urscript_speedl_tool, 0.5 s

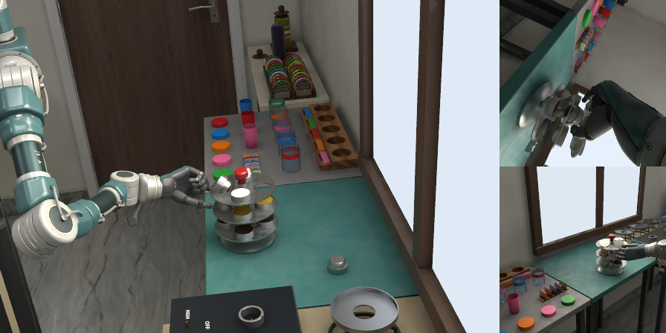R -169 822 1449, 92 31 -25, 26 0 97, 36, tips 15 12 125, 15 82 125, 6 43 74, -10 40 66, -21 39 59. Base. Camera 1745, -4 46 89, 100 9 0

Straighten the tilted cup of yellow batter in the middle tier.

speedl(in_tool([-0.006, 0.000, 0.021, 0.00, 0.00, 0.00]), a=5)
rq_move(166)
set_thumb([0.000, 0.000, 0.000])
set_index([0.000, -0.001, 0.000])
set_middle([-0.001, -0.001, 0.001])
set_ring([0.000, 0.000, -0.001])
set_little([-0.001, 0.001, 0.000])
set_base([0.000, 0.000, 0.000])
